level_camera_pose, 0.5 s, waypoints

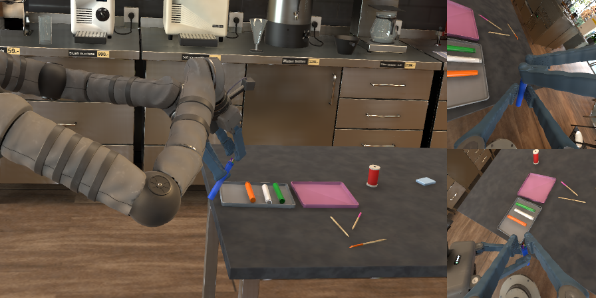R 63 535 1445, 33 82 47, 70 12 -71, 15. L 33 592 1433, 56 60 -57, -35 -46 -82, 14. Camera 699, 2 35 94, 100 -7 0
R516634611533582547570512429015 L508648608556560443465454418014

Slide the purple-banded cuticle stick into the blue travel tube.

R517619610533582547570512429015 L508648608556560443465454418000
